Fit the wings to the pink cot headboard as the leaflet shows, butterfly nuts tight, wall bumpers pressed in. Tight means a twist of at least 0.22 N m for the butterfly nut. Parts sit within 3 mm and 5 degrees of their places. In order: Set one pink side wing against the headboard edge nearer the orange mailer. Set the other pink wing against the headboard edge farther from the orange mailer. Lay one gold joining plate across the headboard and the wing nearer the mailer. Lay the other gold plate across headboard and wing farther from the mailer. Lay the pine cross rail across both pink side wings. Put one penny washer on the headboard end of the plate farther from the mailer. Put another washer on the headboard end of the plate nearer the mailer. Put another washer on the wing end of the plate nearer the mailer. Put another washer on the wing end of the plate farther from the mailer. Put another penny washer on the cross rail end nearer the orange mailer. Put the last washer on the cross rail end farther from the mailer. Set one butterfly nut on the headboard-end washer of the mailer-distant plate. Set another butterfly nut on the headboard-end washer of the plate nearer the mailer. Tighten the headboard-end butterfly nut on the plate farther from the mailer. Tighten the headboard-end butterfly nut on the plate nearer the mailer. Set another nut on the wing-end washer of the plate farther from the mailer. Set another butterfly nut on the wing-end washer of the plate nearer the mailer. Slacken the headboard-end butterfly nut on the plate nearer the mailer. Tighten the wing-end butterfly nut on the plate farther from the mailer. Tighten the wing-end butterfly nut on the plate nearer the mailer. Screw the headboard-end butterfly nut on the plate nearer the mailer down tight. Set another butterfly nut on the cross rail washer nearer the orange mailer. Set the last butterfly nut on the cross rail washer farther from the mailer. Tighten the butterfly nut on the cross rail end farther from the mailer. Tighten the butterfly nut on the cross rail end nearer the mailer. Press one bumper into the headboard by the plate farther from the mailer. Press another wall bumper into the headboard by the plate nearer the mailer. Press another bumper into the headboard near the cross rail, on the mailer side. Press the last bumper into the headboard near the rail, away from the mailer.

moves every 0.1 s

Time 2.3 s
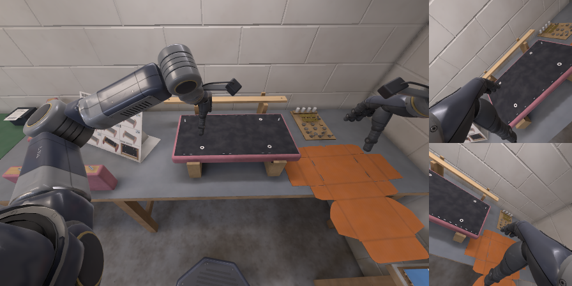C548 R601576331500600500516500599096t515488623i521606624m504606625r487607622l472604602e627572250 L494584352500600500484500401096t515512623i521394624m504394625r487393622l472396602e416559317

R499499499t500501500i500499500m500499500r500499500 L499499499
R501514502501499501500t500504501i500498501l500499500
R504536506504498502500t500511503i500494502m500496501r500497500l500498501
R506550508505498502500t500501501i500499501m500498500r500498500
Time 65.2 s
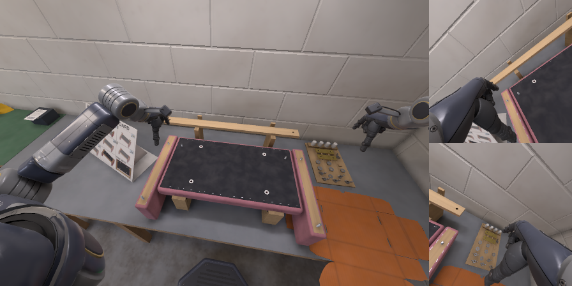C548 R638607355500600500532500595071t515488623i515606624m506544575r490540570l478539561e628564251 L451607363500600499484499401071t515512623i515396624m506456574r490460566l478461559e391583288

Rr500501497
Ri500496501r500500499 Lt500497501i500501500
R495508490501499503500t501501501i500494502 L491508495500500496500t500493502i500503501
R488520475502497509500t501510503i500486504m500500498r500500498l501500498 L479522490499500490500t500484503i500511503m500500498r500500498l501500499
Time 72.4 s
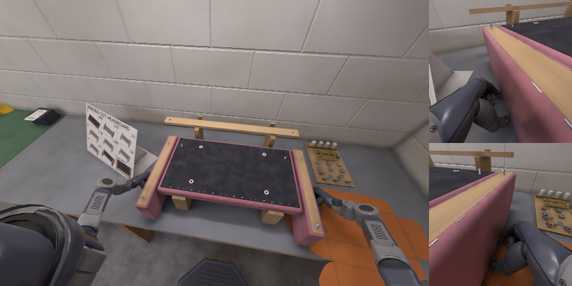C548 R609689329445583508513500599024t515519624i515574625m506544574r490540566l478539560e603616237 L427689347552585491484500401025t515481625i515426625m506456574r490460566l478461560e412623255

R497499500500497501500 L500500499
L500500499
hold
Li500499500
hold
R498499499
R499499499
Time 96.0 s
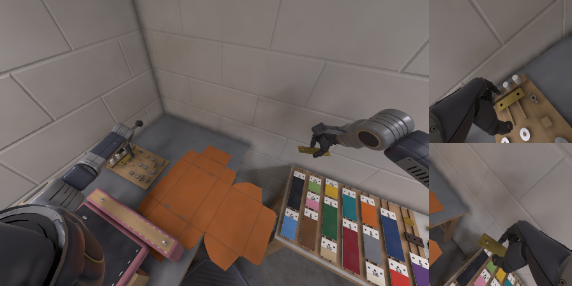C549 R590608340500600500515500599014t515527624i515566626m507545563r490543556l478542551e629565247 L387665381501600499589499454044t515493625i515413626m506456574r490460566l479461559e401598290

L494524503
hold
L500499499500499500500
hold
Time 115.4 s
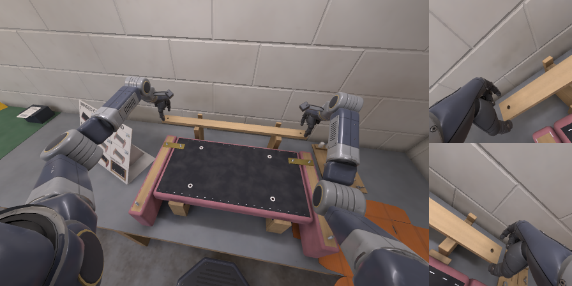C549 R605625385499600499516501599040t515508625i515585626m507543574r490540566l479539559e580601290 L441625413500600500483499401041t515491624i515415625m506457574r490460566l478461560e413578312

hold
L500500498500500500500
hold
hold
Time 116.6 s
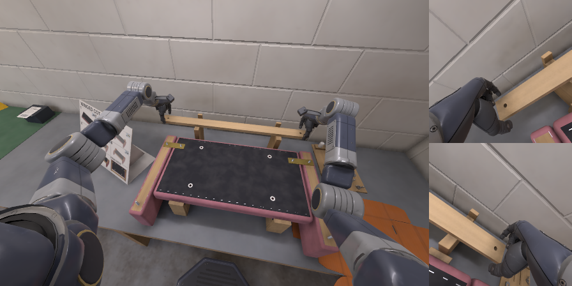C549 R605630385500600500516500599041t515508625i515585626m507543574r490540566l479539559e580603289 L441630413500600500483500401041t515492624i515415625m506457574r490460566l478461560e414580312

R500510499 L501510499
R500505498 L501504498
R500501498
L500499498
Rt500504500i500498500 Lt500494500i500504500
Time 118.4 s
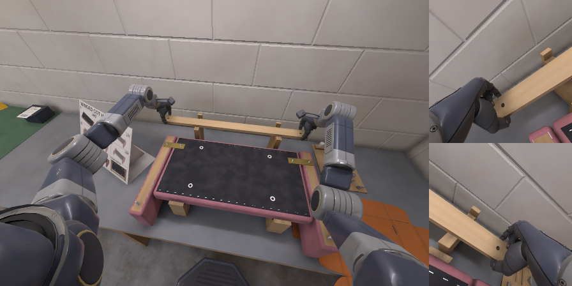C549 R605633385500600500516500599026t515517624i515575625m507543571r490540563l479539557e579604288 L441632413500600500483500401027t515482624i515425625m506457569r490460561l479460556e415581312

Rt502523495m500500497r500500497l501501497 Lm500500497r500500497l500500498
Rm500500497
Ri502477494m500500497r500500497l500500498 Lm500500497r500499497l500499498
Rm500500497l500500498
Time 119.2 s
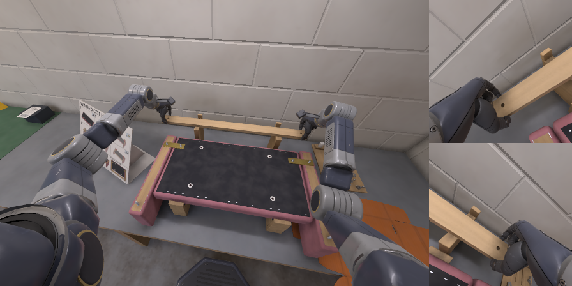C549 R605632385500600500516500599026t515518624i515574625m507544564r491541557l479540552e579604288 L441633413500600500483500401027t515482624i515425625m506456564r490459557l478459551e415581312

Lm500499499r500499499
hold
Rm500501499r500501499l500501500
R500495498 L501495498
R500490498 L501490498
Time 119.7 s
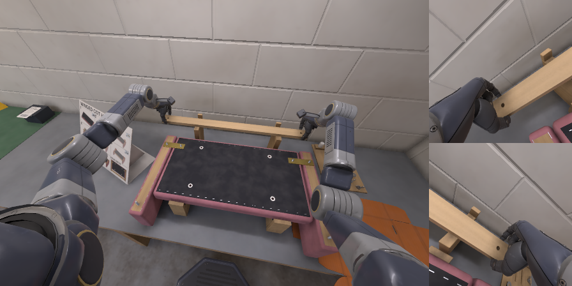C549 R605631384500600500516500599027t515518624i515574625m507545563r490542556l478542551e579604288 L441632413500600500483500401027t515482624i515425625m506455563r490458556l478459551e415581312

R500483499 L500482498e499490503
R500476499 L500476498e498486503
R499472495 L500472494
R500472487 L500471487
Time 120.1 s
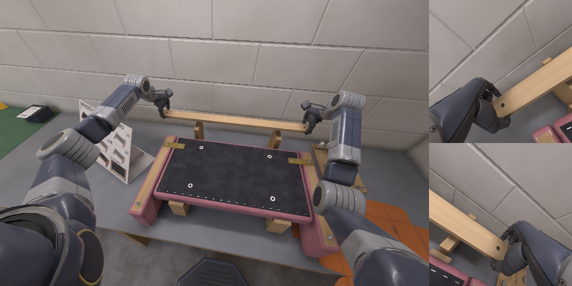C549 R605621383500600500516500599027t515518624i515574625m507545563r490542556l478542551e580601290 L441621412499600500483500401027t515482624i515425625m506455563r490458556l478459551e412576312

R500479476 L500478477
R499490464 L500489464
R499497457 L499497457e474508475
R499499455 L499499455e476508474
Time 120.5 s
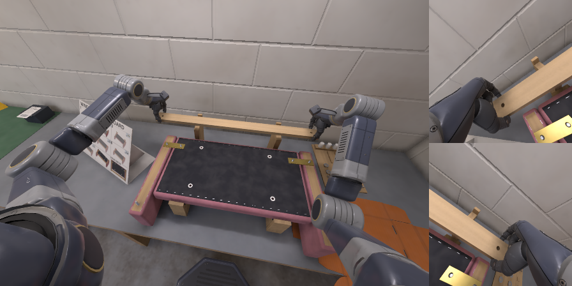C549 R604617370500600500516500599027t515518624i515574625m507545563r490542556l478542551e580608283 L441617399499600500483500401027t515482624i515425625m506455563r490458556l478459551e401578303

R499499456 L500499455e479510473
R500500456 L500500456e481509473
R500500456 L500500457e483508473
R500500456 L500499456e486509473
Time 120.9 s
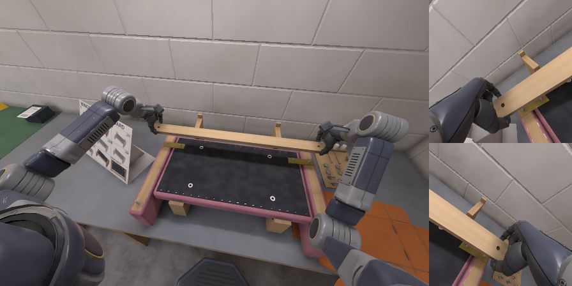C549 R604617349500600500516500599027t514518624i515574625m507545563r490542556l478542551e579617274 L440617378499600501483500401027t515482624i515425625m506455563r490458556l478459551e392582290

R500500466t501523495r500501499 L500499466e490506479
R500500483 L500499484
hold
hold
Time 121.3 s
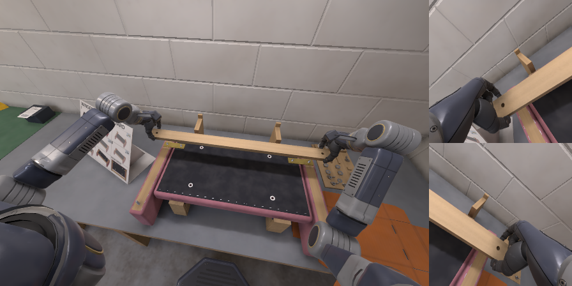C548 R604617343500600500516500599027t514518624i514575625m507545563r490543556l478542551e578621270 L440617372500600500483500401027t515482624i515425625m506455563r490458556l478459551e389584285

hold
hold
L500498497
R500499497 L499498497
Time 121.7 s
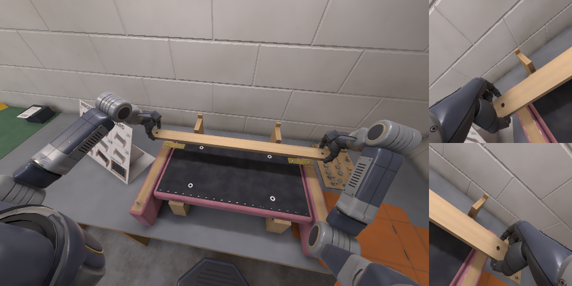C549 R604617343500600500516500599027t514518624i514575625m507545563r490543556l478542551e578621269 L440617371500600500483500401027t515482624i515425625m506455563r490458556l478459551e389584284

hold
L500499499
hold
hold
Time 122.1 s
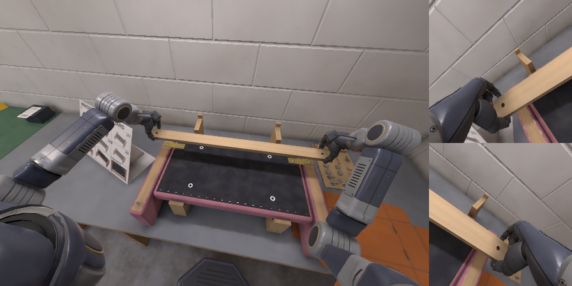C549 R604617343500600500516500599027t514518624i514575625m507545563r490543556l478542551e578621269 L440617371500600500483500401027t515482624i515425625m506455563r490458556l478459551e389584284

hold
B493500500
B480500500
B466499499
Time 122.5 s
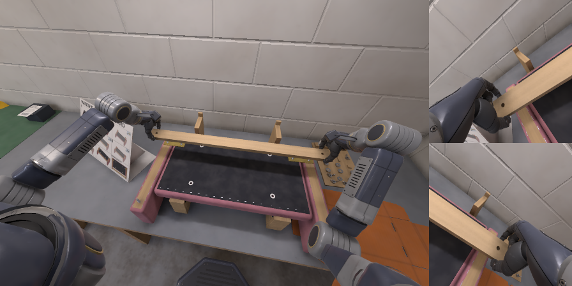C549 R603618341500600499516501599027t514518624i514575625m507545563r490543556l478542551e577620268 L440618370500600499483499401027t515482624i515425625m506455563r490458556l478459551e389584283

B456499499
R500496492 B447499499
B442499499
B440499498
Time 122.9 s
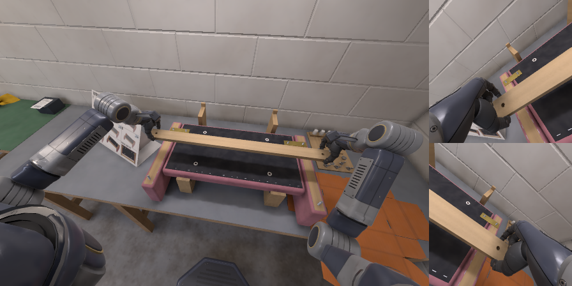C548 R604617342500600500516500599027t514518624i515574625m507545563r490543556l478542551e578621273 L440617371500600500483500401027t515482624i515425625m506455563r490458556l478459551e389584287

B443499498
B448499499
B457499500
B467499499
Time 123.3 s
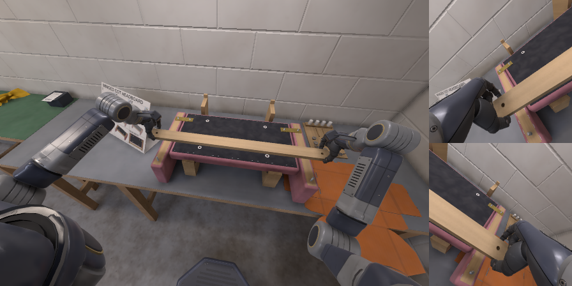C548 R604617343500600500516500599027t514518624i515574625m507545563r490543556l478542551e578621273 L440617372500600500483500401027t515482624i515425625m506455563r490458556l478459551e390584288

B480499499
B492500500
hold
hold
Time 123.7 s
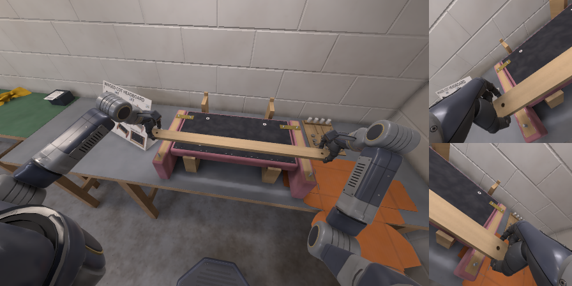C548 R604617343500600500516500599027t514518624i515575625m507545563r490543556l478542551e577621270 L440617372500600500483500401027t515482624i515425625m506455563r490458556l478459551e389584285

hold
hold
hold
hold
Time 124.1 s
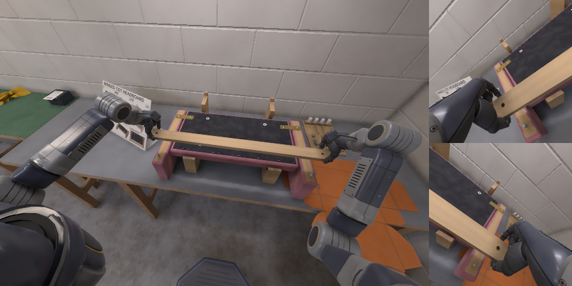C548 R604617342500600500516500599027t514518624i515574625m507545563r490543556l478542551e578621270 L440617371500600500483500401027t515482624i515425625m506455563r490458556l478459551e389584284

hold
hold
hold
R498510492 L498509491
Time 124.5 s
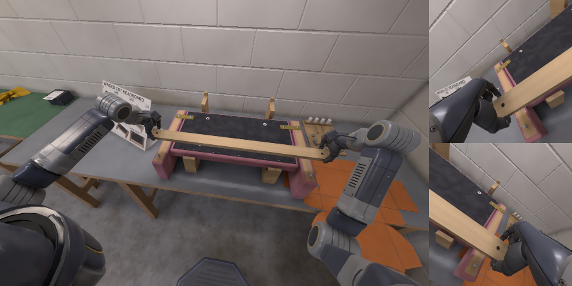C549 R604617343500600500516500599027t514518624i515575625m507545563r490543556l478542551e578621269 L440617371500600500483500401027t515482624i515425625m506455563r490458556l478459551e389584284

R497520485 L496520482
R496523484 L495524480
R496521486 L495523482
R497520490 L497522485e500512484
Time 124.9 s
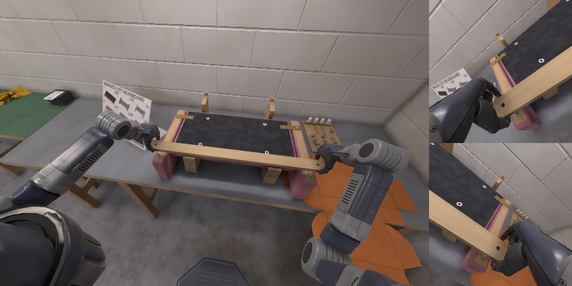C548 R602628337500600500516500599027t514518624i515574625m507545563r490543556l478542551e573626261 L438629364500600500483500401027t516482624i515425625m506455563r490458556l478459551e389592276

R499519493 L498519489e500509487
R500515495 L499515494e501507492
R500510497 L500510498
R500505498 L500505499
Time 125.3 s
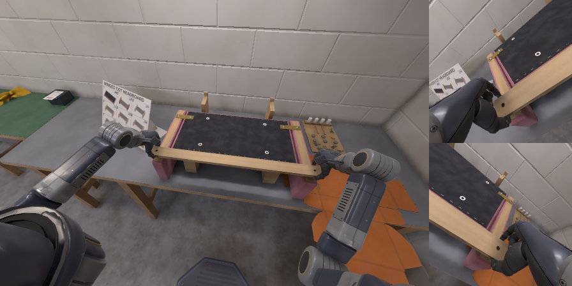C548 R601634335500600500516500599027t514518624i515575625m507545563r490543556l478542551e570629256 L437635362500600500483500401027t516482624i515425625m506455563r490458556l478459551e389595271

hold
hold
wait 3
R501499500
hold
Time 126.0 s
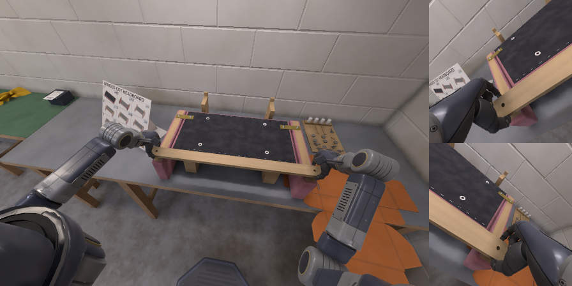C548 R601634335500600500516500599027t514518624i515575625m507545563r490543556l478542551e569629256 L437635362500600500483500401027t516482624i515425625m506455563r490458556l478459551e389595271

hold
L500499499
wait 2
R500500498 L500500500
R499501497 L500502500
R500503497 L500503499
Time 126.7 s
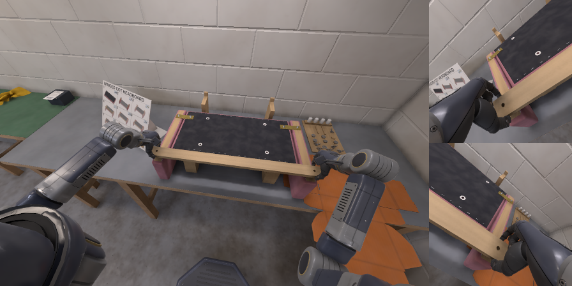C548 R601635335500600500516500599027t514518624i515575625m507545563r490543556l478542551e569629255 L437636362500600500483500401027t516482624i515425625m506455563r490458556l478459551e389595271

R500504498 L500503499
R500504499 L500504499
R500503499 L500505499
R500502499
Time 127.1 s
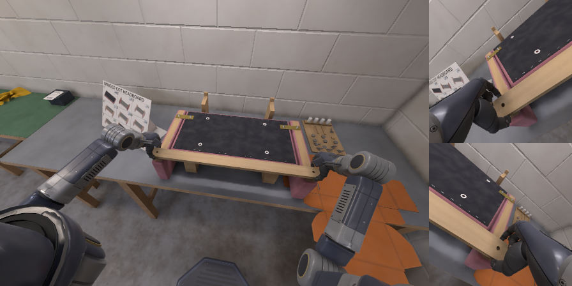C548 R601637335500600500516500599027t514518624i515575625m507545563r490543556l478542551e568629255 L437638362500600500483500401027t516482624i515425625m506455563r490458556l478459551e390596271

L500500499
hold
hold
R500502499 L500502499
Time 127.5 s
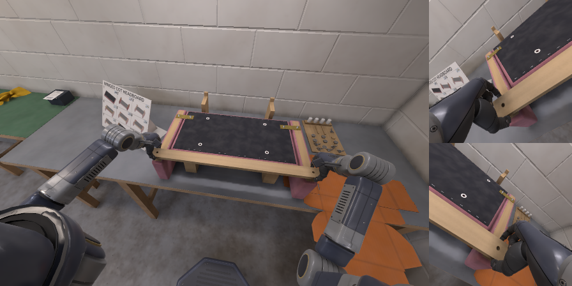C548 R601637335500600500516500599027t514518624i515575625m507545563r490543556l478542551e568630254 L437638362500600500483500401027t516482624i515425625m506455563r490458556l478459551e390596271

R500505499 L500505499
R500506499 L500506499
R500506499 L500506499
R500506499 L500506499
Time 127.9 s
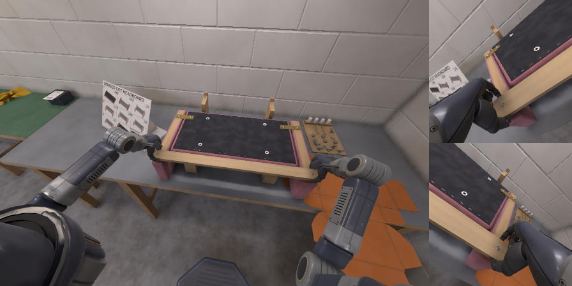C548 R601640335500600500516500599027t514518624i515575625m507545563r490543556l478542551e567630253 L437641362500600500483500401027t516482624i515425625m506455563r490458556l478459551e390598270

R501506499t501517497i503483497 L500506498t500483497i501516497r500499500
R501504499t500506499i501494499 Lt500494499i500506499
Rt500499500i500501500 L500501499t500501500i500499500r500501500
Rt499498500i499502500 Lt500502500i500498500r500501500
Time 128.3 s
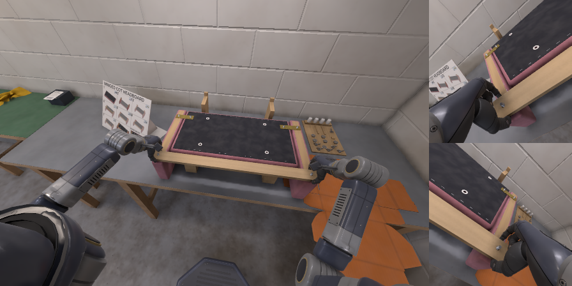C548 R601642335500600500516500599030t514516624i515576625m507545563r490543556l478542551e567630252 L437643362500600500483500401030t516484624i515425625m506455563r490458556l478459551e391599270

R500500499t500497500i500503500 Lt500503500i500496500
Rt500496500i500504500 Lt500503500i500495500
Rt501494500i500508500m500499505r500498504l501498502 Lt500506500i500492500m500501505r500500503l500500503
Rt501496500i500508500m500498507l501497503 Lt500504500i500491500m500501506r500501504l500501503
Ri500507500m500499508r500498507l500498505 Li500492500m500500506r500501507l501502506
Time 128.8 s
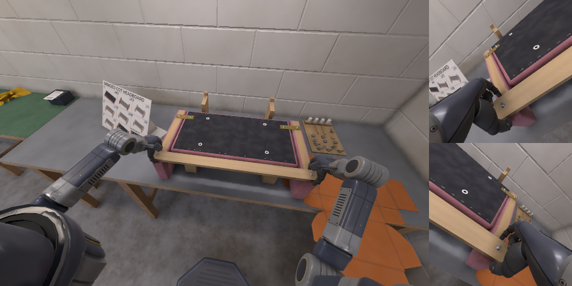C548 R601642335500600500516500599038t514510624i515583625m507544567r490541559l479540553e567630252 L437643362500600500483500401038t516490624i515419625m506456567r490459559l478459553e391599270

Rm500500506r500500504 Li500494500m500500506l500501503
R500498499m500500505r500500503l500500503 L501499499m500500505r500501504l500500503
R500491499r500500502 L501491499m500501504r500500502l500500502
R499481500i500498500l501500502 L500481500t499499500r500500502
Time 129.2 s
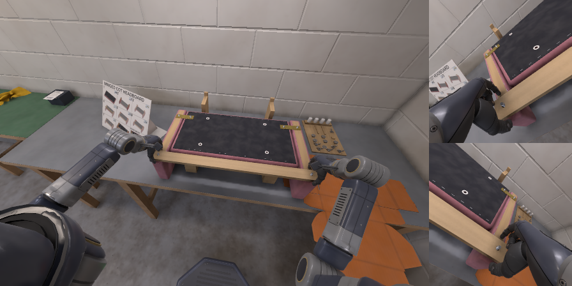C548 R601640335500600500516500599040t515510624i515586625m507543574r490541563l478539557e567630253 L437641362500600500483500401041t516490624i515413625m506456573r490460564l478460557e391598270

R495471502i500497500r500500502 L498474508500502500500i500503500e494483514
R490463504r500500502l500500502 L496469518500503500500l500500501e494477521
R485458507 L494466528500504500500i500503500e498475528
R482455509r500499501l500500501 L493466533500505500500e502474532
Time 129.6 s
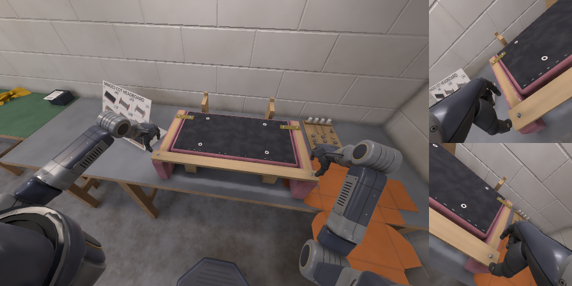C548 R597625337500600500516500599039t515510624i515584625m507543574r490541565l478539559e571626261 L435628370500600500479500402039t515490624i515416625m506457574r490460566l478460559e389589279

R480454510 L492465535500506500500
R481457508 L492464536501506500500l501501501
R489474504 L493465535501506500500
R497492500 L493467532501506500500
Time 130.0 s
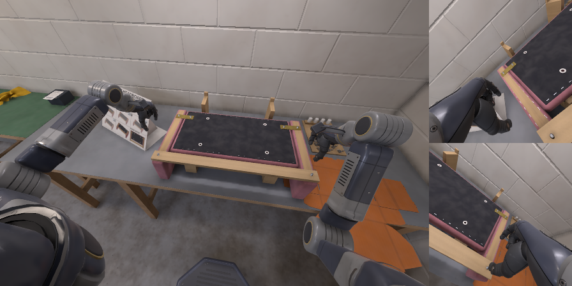C549 R590608341500600500516500599039t515510624i515584625m507543574r490540566l479539559e575619273 L432613386500600500470500405038t515489624i515416625m506457574r490460566l479461560e392578292

L496479518
L500493504
hold
hold
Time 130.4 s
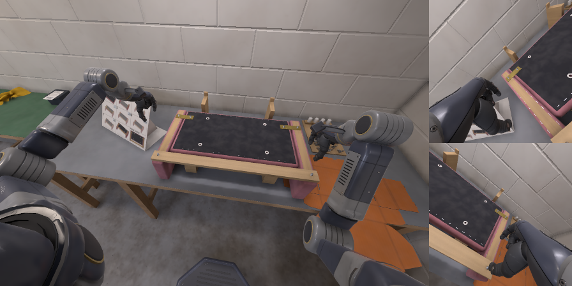C549 R589608341500600500516500599039t515510624i515584625m507543574r490540566l479539559e575619273 L431608392500600500467500406038t515489624i515416625m506457574r490460566l479461560e394575296

hold
hold
L500500499
R501500500 L500500499
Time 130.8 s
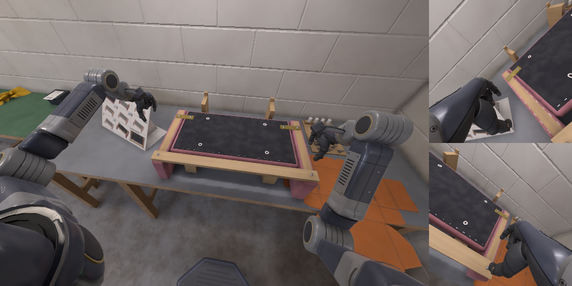C549 R589608341500600500516500599039t515510624i515584625m507543574r490540566l479539559e575619273 L430608392500600500467500405038t515489624i515416625m506457574r490460566l479461560e394575296

hold
hold
hold
B501500498
B505499492
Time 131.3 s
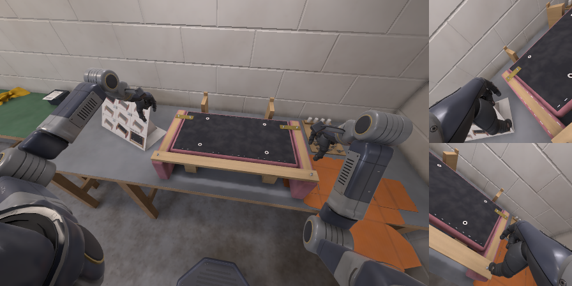C548 R590608341500600500516500599039t515510624i515584625m507543574r490540566l479539559e575619273 L430608392500600501467500405038t515489624i515416625m506457574r490460566l479461560e394575296

B511498482
R502501500 B517498472
L504501502499500500500 B522497464
B527496456
